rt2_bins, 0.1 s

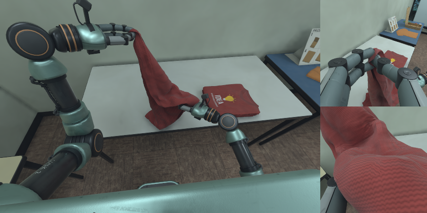R 498 -131 274, 67 73 -14, 65 -67 -35, 0, tips 0 -7 146, 12 2 147, -12 4 147. L 546 46 567, 53 -81 -23, -84 -55 0, 0, tips 0 3 146, 12 -7 147, -12 -5 146. Base. Head -6 54. Camera 126 -7 759, 58 -6 -81, -10 -100 0

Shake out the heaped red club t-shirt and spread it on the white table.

0 132 123 137 128 135 125 255 128 128 128 128 128 128 128 128 128 129 133 128 129 129 131 255 128 128 128 128 128 128 128 128 128 128 128 128 128 128
